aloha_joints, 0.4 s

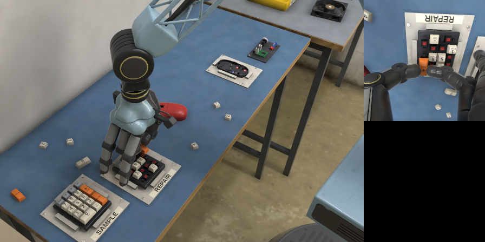R joints -8 32 34 109 -24 46 -43, 574 350 56, 0 0 -100, -13 99 0, 8, tips 0 -18 158, 30 100 173, 0 13 160, -30 100 174. Torso joints 433. Base. Camera 83 747 780, 47 -53 -71, -74 -67 1
[-0.140, 0.566, 0.587, 1.897, -0.421, 0.801, -0.752, 0.05, 0.000, -0.018, 0.158, 0.030, 0.100, 0.173, 0.000, 0.013, 0.160, -0.030, 0.100, 0.174, 0.433, 0.000, 0.000, 0.000]

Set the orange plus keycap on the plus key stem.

[-0.132, 0.570, 0.596, 1.902, -0.419, 0.796, -0.772, 0.00, 0.000, -0.016, 0.156, 0.030, 0.101, 0.173, 0.000, 0.007, 0.157, -0.030, 0.101, 0.173, 0.433, 0.000, 0.000, 0.000]
